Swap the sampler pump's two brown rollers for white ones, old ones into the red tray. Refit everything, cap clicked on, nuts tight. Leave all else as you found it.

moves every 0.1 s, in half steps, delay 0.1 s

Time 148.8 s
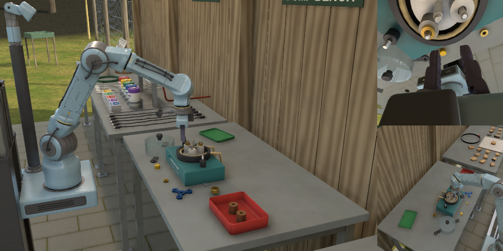C519 R492636603500600500501500400026e416554597

R450542430
R454558435
R460568442
R469578455500498500500e509514464
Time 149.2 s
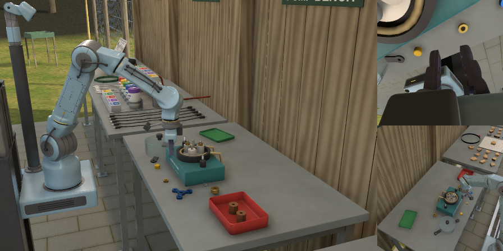C519 R481646588500600500502500400026e411552592

R475580465
R486566479
R495544493
R498524499
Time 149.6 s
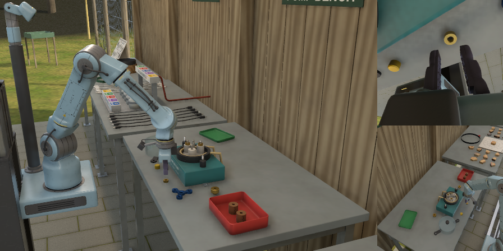C519 R477661582500600500503500400026e414556586

hold
hold
hold
R502506496
R503516495
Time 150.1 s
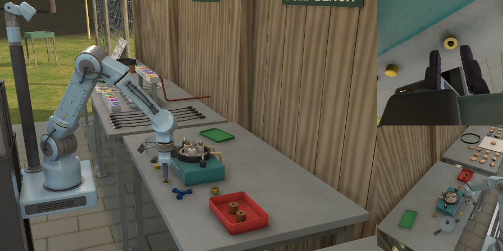C519 R477663582500600500503500400026e416557585

R502520496
R501520498
R500520500
R500518500500500500495
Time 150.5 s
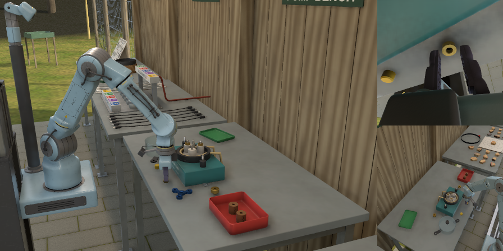C519 R477667581500600500503500400026e418559584

R499510497
R499502493
hold
R501500498
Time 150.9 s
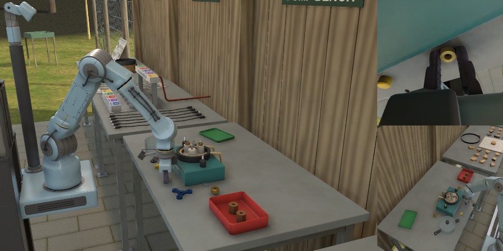C519 R477670580500600500503500400021e419560583

R502500501500500500490
hold
R500500500
hold
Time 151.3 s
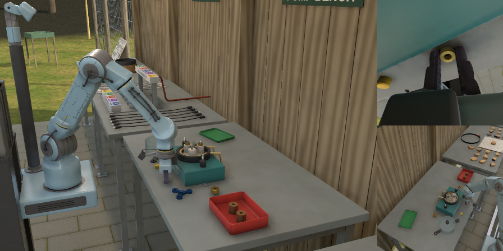C519 R477670580500600500503500400019e419560583

hold
hold
R502478501
R504452504500496500500
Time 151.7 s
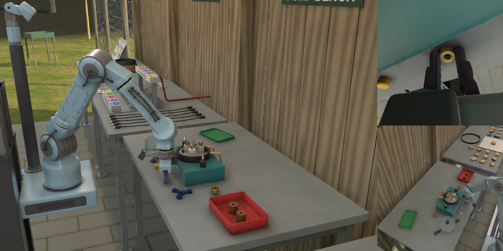C519 R477669580500600500503500400019e419560583

R517430515500488500500
R530418524500480500500
R544416533500474500500
R550422538500468500500
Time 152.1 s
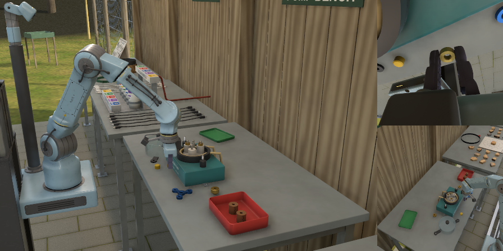C519 R482653584500600500514500401019e414556587

R559428543502464501500
R560436546502462501500
R556454544500464500500
R550470538500468500500
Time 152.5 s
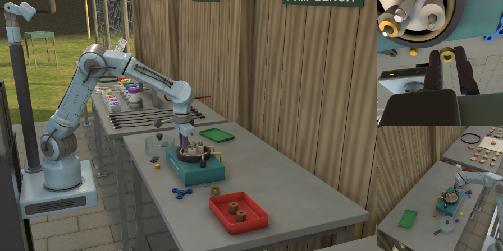C519 R494638593500600500540500409019e417556590

R535494524500478500500
R516510513500490500500
R504510504
R502504501
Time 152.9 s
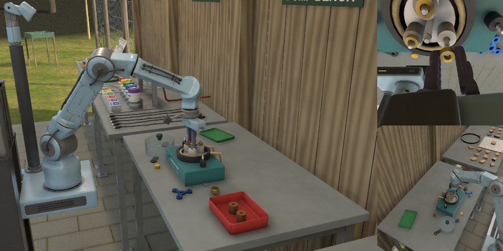C519 R500637598499600500552500415019e423560591

hold
hold
R500510500500498500500
R500520500
R500524500e505506489
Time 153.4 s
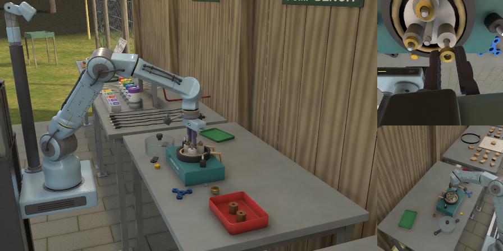C519 R501638598500600500553500415019e423560591

R500524500
R500520500
R500514500
R498508499
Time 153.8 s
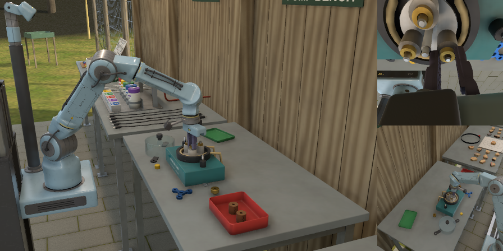C519 R501643598500600500553500415019e425562589

hold
hold
R500500500500500500510
R500500500500500500507
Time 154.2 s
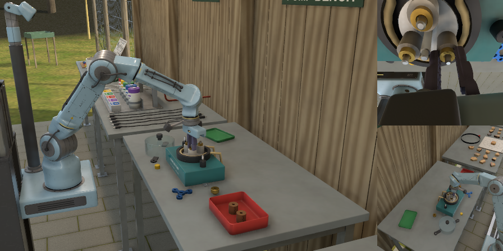C519 R500644598500600500553500415019e425562589

hold
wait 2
R499498502
R498494504
R496478503
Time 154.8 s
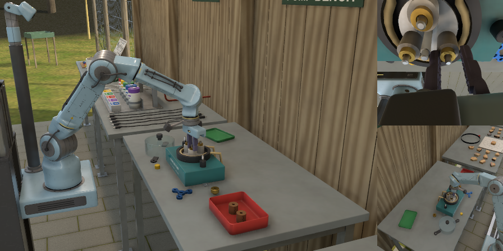C519 R500644598500600500553500415026e425562589

R496464496500500500535
R489462481500496500500
R485472463500492500500
R476492441500486500500
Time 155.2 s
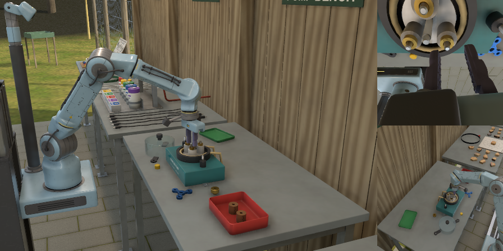C519 R499638597500600500554500416037e422559590

R465512422500482500500
R462532416500480500500
R462544419500480500500
R466554425500482500500
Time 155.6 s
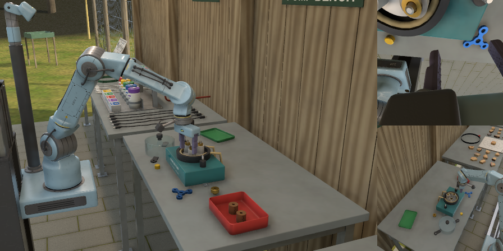C519 R492640581500600500564500423061e416558584

R467562428500484500500
R473570437500486500500e500522451
R477574448500488500500
R487562469500492500500
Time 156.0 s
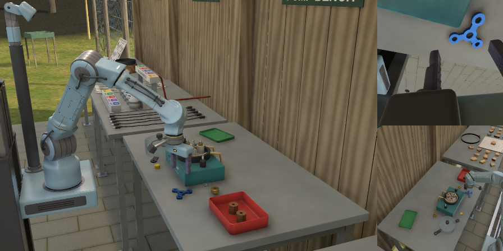C519 R485653566500600500573500432061e415561574

R492546485
R498524495
hold
hold
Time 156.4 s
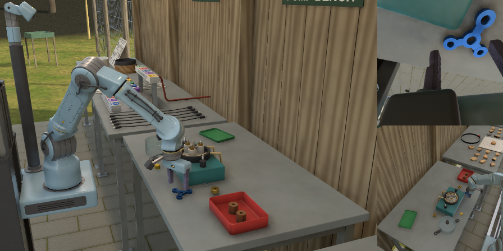C519 R483663561500600500576500435061e417564569

hold
R499508497
R500516496
R500520496
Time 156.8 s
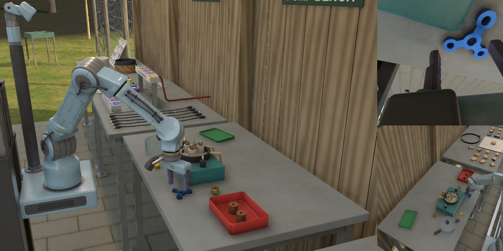C519 R483664561500600500576500435061e417565569

R501520498
R500520500
R500518500500500500494
R501510498
